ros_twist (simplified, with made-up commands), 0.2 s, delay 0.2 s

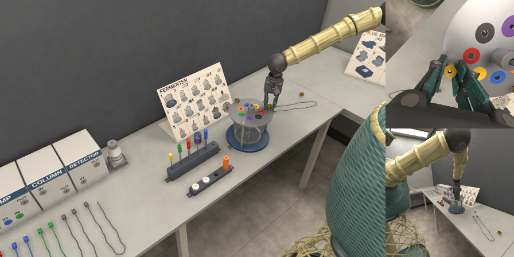R 675 -191 200, 0 0 -100, 82 57 0, 22. Base. Camera -34 775 1112, 60 -42 -68, -59 -80 -3

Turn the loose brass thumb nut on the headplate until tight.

twist: {linear: {x: -0.002, y: 0.002, z: 0.000}, angular: {x: 0.02, y: -0.01, z: -0.04}}
gripper: {position: 0.000}
cmd_vel: {linear: {x: 0.000, y: 0.000}, angular: {z: 0.00}}
